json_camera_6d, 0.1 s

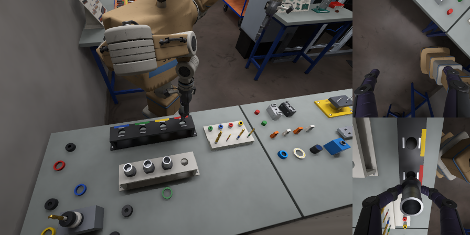R 33 -33 713, -2 59 81, -17 -79 58, 31, tips 0 -24 145, 0 24 146. L 468 -466 856, -2 59 81, -60 64 -49, 126, tips 0 75 146, 0 -74 147. Base. Camera 738, 2 -59 -81
{"right": {"position": [0.033, -0.033, 0.713], "rotation": [-0.984, 0.131, -0.118, -0.175, -0.795, 0.581], "gripper": 0.031, "thumb": [0.000, -0.024, 0.145], "index": [0.000, 0.024, 0.146]}, "left": {"position": [0.468, -0.466, 0.856], "rotation": [0.802, 0.492, -0.337, -0.596, 0.639, -0.486], "gripper": 0.126, "thumb": [0.000, 0.075, 0.146], "index": [0.000, -0.074, 0.147]}, "base": [0.000, 0.000, 0.000]}

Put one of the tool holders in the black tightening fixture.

{"right": {"position": [0.033, -0.033, 0.713], "rotation": [-0.984, 0.132, -0.116, -0.175, -0.796, 0.579], "gripper": 0.016, "thumb": [0.000, 0.003, 0.134], "index": [0.000, -0.015, 0.126]}, "left": {"position": [0.468, -0.467, 0.856], "rotation": [0.803, 0.492, -0.338, -0.596, 0.639, -0.486], "gripper": 0.126, "thumb": [0.000, 0.075, 0.146], "index": [0.000, -0.074, 0.147]}, "base": [0.000, 0.000, 0.000]}
